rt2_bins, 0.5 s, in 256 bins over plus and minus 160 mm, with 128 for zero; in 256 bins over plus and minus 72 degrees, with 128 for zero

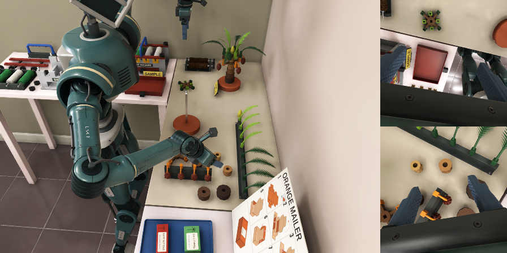R 461 -228 1011, 48 42 -77, 66 -75 0, 73. L 315 400 1211, 0 0 -100, 0 -100 0, 110. Base. Camera 429 -978 1823, -5 75 -66, 100 7 0

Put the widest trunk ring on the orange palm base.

0 156 88 62 133 122 102 86 128 128 128 128 128 128 0 128 128 128
